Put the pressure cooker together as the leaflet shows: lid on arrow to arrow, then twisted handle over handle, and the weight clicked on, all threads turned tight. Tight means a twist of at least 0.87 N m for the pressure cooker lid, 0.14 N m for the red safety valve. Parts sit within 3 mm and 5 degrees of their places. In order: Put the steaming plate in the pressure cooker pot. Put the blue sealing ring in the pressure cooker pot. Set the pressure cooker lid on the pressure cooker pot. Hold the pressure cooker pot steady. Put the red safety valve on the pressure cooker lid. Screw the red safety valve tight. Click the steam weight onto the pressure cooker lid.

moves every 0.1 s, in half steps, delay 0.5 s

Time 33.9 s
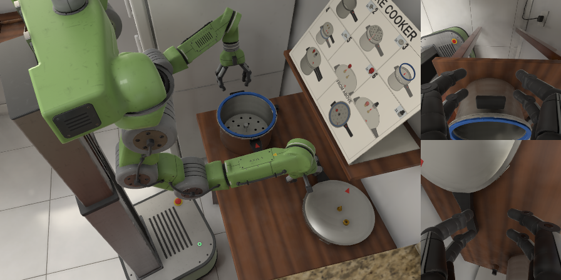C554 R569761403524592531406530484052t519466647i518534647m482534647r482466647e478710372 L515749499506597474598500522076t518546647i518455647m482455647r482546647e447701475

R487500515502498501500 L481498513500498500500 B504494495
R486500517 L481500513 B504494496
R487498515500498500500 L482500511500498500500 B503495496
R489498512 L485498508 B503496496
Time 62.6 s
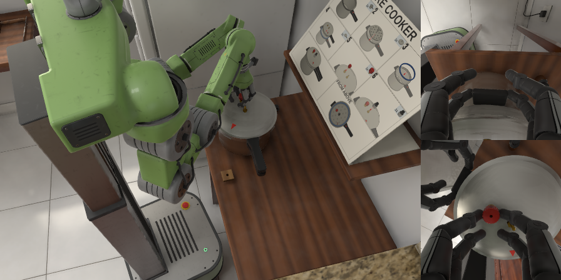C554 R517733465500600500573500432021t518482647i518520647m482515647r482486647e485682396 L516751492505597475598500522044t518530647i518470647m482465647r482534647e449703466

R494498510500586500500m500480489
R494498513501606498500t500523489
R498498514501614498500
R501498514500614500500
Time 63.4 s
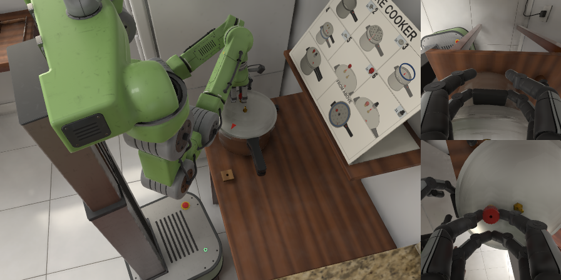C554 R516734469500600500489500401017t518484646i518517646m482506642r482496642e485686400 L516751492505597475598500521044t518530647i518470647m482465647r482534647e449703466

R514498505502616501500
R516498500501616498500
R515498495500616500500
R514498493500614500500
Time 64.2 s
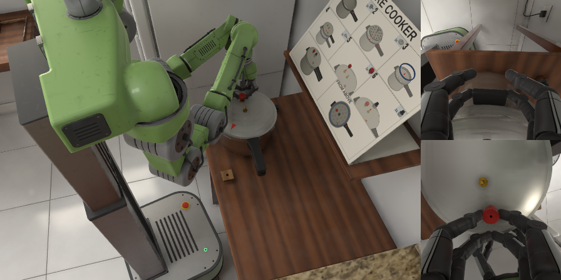C554 R522734472500600500403500526017t518484646i518517646m482506642r482496642e490693406 L516751492505597475598500521044t518530647i518470647m482465647r482534647e449703466

R500498482500616500500i499468484m500481490r500519490
R497498482500610500500
R495498485500590500500
R495498490500562500500i499469485r500518490
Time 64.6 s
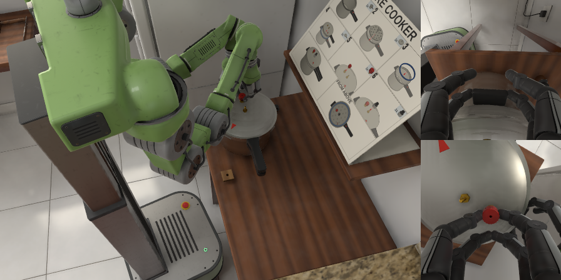C554 R525734470500600500457500590017t518484646i518516646m482506642r482496642e491694405 L516751492505597475598500521044t518530647i518470647m482465647r482534647e449703466

R497498495500532500500t501522490i499469485m500482490
R497498497500510500500i499470486r500517491
R498498499t501521490i499471486m500483491
Rt500521490i499471486r500516491
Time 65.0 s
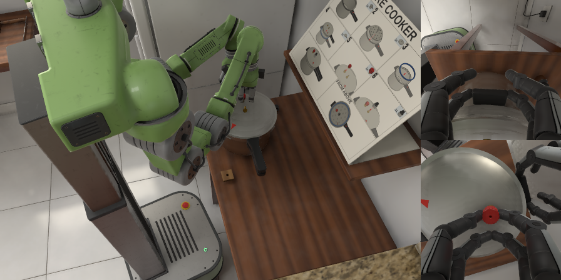C554 R525734467500600500533500595017t518484646i518516646m482506643r482496642e491698403 L516751492505597475598500521044t518530647i518470647m482465647r482534647e449703466

Rt500516494i499478491m500487494r500512494
Rt500506498i500492498m500496498r500504498
R498498499500500500500t500499500i500501500m500501500r500499500
Ri500501500r500499500
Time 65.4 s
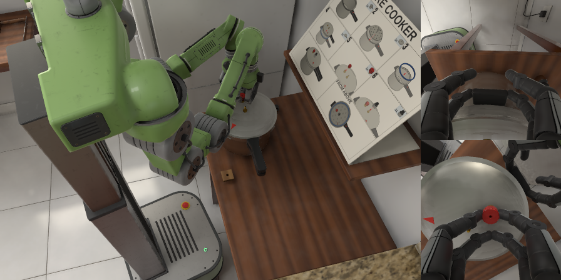C554 R525734466500600500546500589017t519484646i518516647m482506643r482496642e491699403 L516751492505597475598500521044t518530647i518470647m482465647r482534647e449703466

R498500499500496500500t500499500i500502500m500501500r500499500e498492499 Le500502500
R499500502500470500500t500499500i500502500m500502500r500498500
R500498506500440500500t500495500i500506500m500507501r500492501
R501498511501412498500t500494499m500511502r500487502
R501498514501392498500t500496500m500511503r500487503
R497498513500384500500t500500499i500501499m500508502r500490502
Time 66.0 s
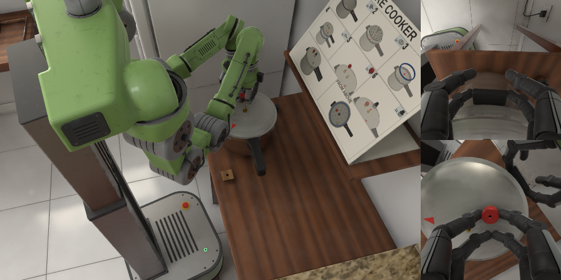C554 R525734466499600500546500589022t518481647i518518647m482508643r482494643e491698403 L516751492505597475598500522044t518530647i518470647m482465647r482534647e449703466

R492498515500382500500t500501500m500505501
R489498512501380498500r500497501
R486498509501380498500
R482498505500380500500m500501500
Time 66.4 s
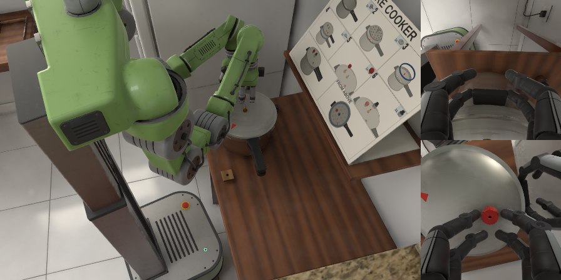C554 R525734469500600500486500599032t518475647i518524647m482518645r482483645e491695404 L516751492505597475598500521044t518530647i518470647m482465647r482534647e449703466

R482498503500382500500
R481498497500382500500
R481498494500380500500
R482500490500382500500
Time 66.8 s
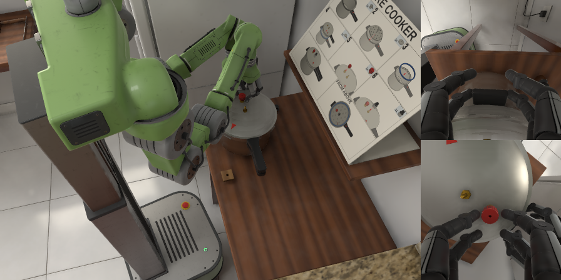C554 R523734472500600500414500551031t518476646i518524646m482522646r482477646e490691405 L516751492505597475598500521044t518530647i518470647m482465647r482534647e449703466

R484500488500382500500
R486498485500380500500
R490498481500382500500
R494498479500380500500
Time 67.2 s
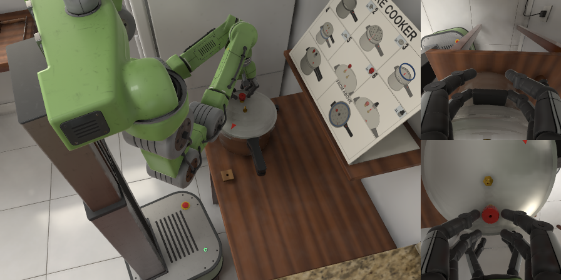C554 R519734472500600500406500466031t518476647i518524646m482523646r482477647e488688404 L516751492505597475598500521044t518530647i518470647m482465647r482534647e449703466

R497498479500380500500
R502498480500382500500
R506500481500386500500
R506500484500408500500
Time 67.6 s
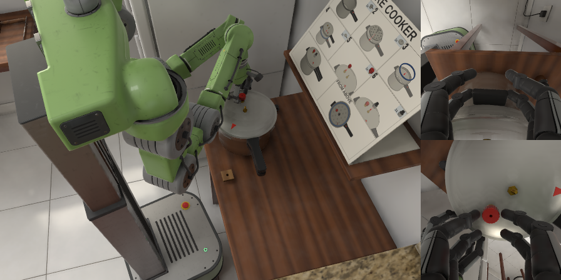C554 R516734470500600500467500406031t518476647i518524646m482523646r482477647e486685400 L516751492505597475598500521044t518530647i518470647m482465647r482534647e449703466

R504498490500436500500e503502497
R502498494500466500500e503506503
hold
hold
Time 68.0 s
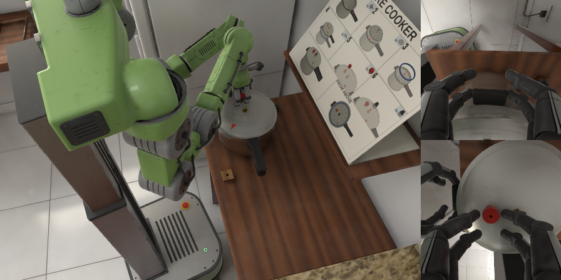C554 R517734466500600500559500419031t518476647i518524646m482523646r482477647e485681396 L516751492505597475598500521044t518530647i518470647m482465647r482534647e449703466

hold
Rt500503500i500498500m500498500r500503500
R498500499500502500500t500508500i500492500m500493500r500509500
Rt500510500i500490500m500490500r500505500
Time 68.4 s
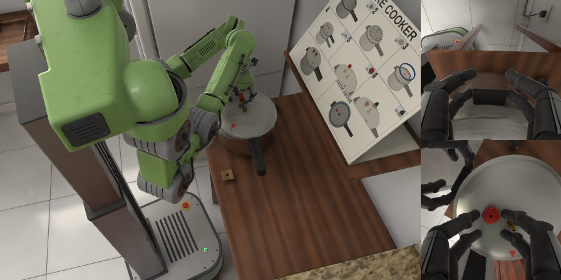C554 R518734465500600500575500434031t518476647i518524646m482523646r482477647e485681396 L516751492505597475598500522044t518530647i518470647m482465647r482534647e449704466

R500498497500502500500t500505500i500496500m500496500r500505500
R498498496500504500500t500499500i500501500m500496500r500504500
R497500497500508500500t500506497i500492497m500495498r500508497
R497500500500516500500t500516494i500479492m500482493r500518492
R497498500500526500500t500523489i500469485m500473486r500527485
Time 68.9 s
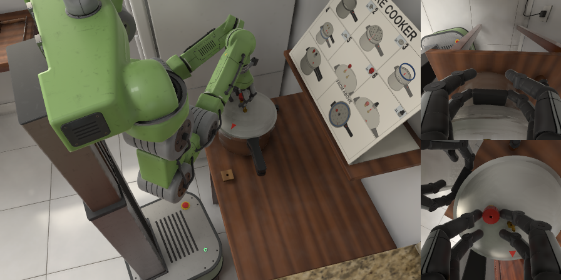C554 R518734465500600500575500433021t518482647i518519647m482518646r482483647e485681396 L516751492505597475598500521044t518530647i518470647m482465647r482534647e449704466

R495498503500544500500t500524489i500467484m500476487r500523487
R495498506500564500500i500467483
R494498510501586498500
R495498512501604498500i500468484m500481489r500519490
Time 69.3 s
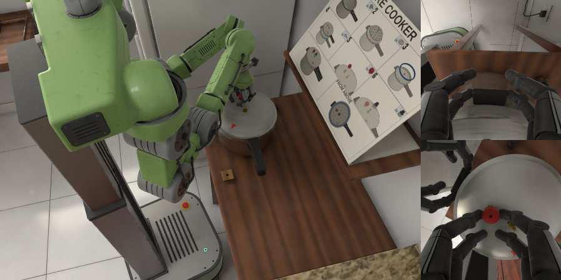C554 R517734465500600500570500429019t518483647i518518646m482509644r482491644e485682396 L516751492505597475598500521044t518530647i518470647m482465647r482534647e449704466

R498498514500614500500
R501498514500616500500
R505498512500616500500t500522490i500469485m500482490r500518490
R508498512500616500500
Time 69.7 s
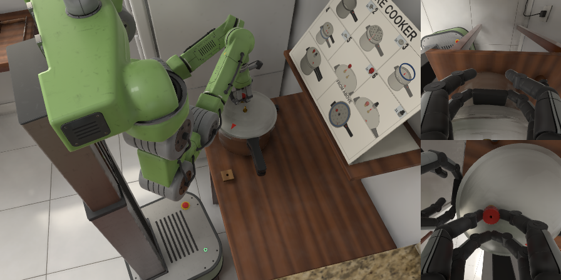C554 R516734467500600500531500405017t518484646i518517646m482505643r482495642e485684398 L516751492505597475598500521044t518530647i518470647m482465647r482534647e449704466

R511498509501614498500i500471485m500483490r500517490
R513498506501614498500i500471486r500517491
R514498502500616500500t500521490m500483491r500516491
R516498500500616500500
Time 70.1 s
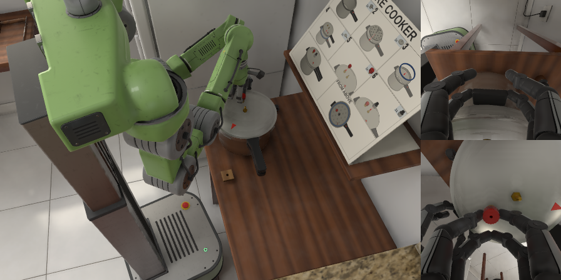C554 R517734471500600500448500415017t518484646i518517646m482505643r482495642e486688402 L516751492505597475598500521044t518530647i518470647m482465647r482534647e449704466

R514498496500614500500
R515498492501614498500
R512498489501616498500e507510498
R509498487500616500500e505502494
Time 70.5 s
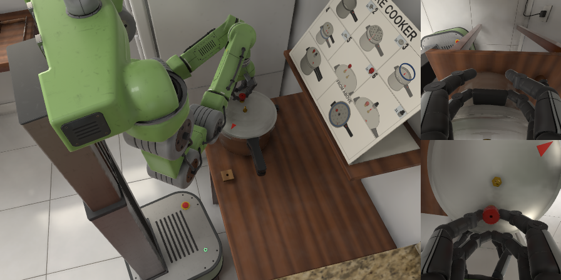C554 R520734473500600500401500483017t518484646i518517646m482506643r482495642e489691405 L516751492505597475598500521044t518530647i518470647m482465647r482534647e449704466

R508498485500614500500e505502494
R505498483500616500500e502502491
R500498482500616500500e499496486 Le502502501
R497498482500610500500e498494485 Le502504501
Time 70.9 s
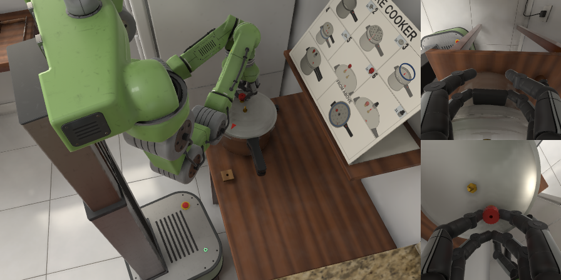C554 R524734472500600500423500564017t518484646i518517646m482506643r482495642e490694406 L516751492505597475598500521044t518530647i518470647m482465647r482534647e449703466

R496498486500588500500e498500490
R496498489500562500500e497498492 Le502504501
R497498495500534500500e498496496
hold
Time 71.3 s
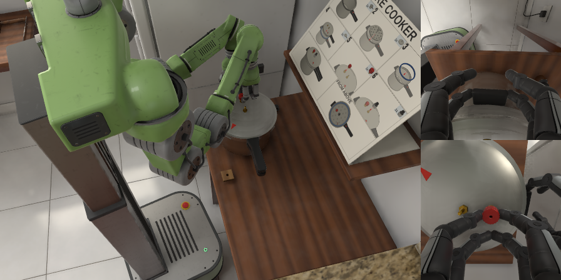C554 R525734468500600499499501600017t518484646i518517646m482506643r482495642e491694403 L516751492505597475598500521044t518530647i518470647m482465647r482534647e449704466

hold
hold
Rt500511496i500485495m500491496r500509496
R498498499501500498500t500501500i500499500m500499500r500501500
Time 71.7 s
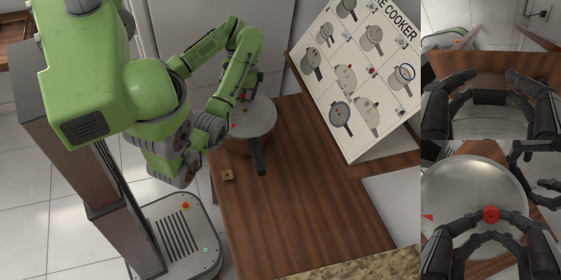C554 R525734466500600499546501589017t518484646i518517646m482506643r482495642e490694401 L516751492505597475598500521044t518530647i518470647m482465647r482534647e449704466

Rt500499500i500501500m500501500r500499500
R498498499500496500500t500499500i500502500m500501500r500499500
R502500501500470500500t500499499i500502499m500502499r500498499
R503500505500440500500t500498500i500502500m500502500r500498500
R501498511500412500500t500494499i500505500m500511501r500489502
R500498516500392500500t500496500i500504500m500512503r500487503
